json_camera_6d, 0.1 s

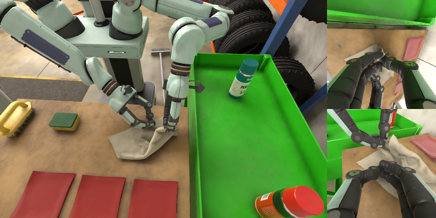R -52 50 610, 73 66 20, -49 70 -52, 0, tips 0 -4 173, 15 3 176, -15 3 175. L 25 50 556, -14 90 41, 2 42 -91, 0, tips 0 10 176, 15 -7 178, -15 -6 178. Camera 1345, -2 -60 -80
{"right": {"position": [-0.052, 0.050, 0.610], "rotation": [0.482, -0.275, -0.832, -0.491, 0.702, -0.516], "gripper": 0.000, "thumb": [0.000, -0.004, 0.173], "index": [0.015, 0.003, 0.176], "middle": [-0.015, 0.003, 0.175]}, "left": {"position": [0.025, 0.050, 0.556], "rotation": [0.990, 0.119, 0.081, 0.024, 0.416, -0.909], "gripper": 0.000, "thumb": [0.000, 0.010, 0.176], "index": [0.015, -0.007, 0.178], "middle": [-0.015, -0.006, 0.178]}}

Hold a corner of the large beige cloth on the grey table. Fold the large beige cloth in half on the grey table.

{"right": {"position": [-0.052, 0.051, 0.614], "rotation": [0.485, -0.270, -0.832, -0.491, 0.703, -0.514], "gripper": 0.000, "thumb": [0.000, 0.018, 0.161], "index": [0.015, -0.015, 0.167], "middle": [-0.015, -0.013, 0.167]}, "left": {"position": [0.022, 0.044, 0.566], "rotation": [0.990, 0.121, 0.070, 0.013, 0.419, -0.908], "gripper": 0.000, "thumb": [0.000, -0.018, 0.160], "index": [0.015, 0.014, 0.166], "middle": [-0.015, 0.016, 0.166]}}
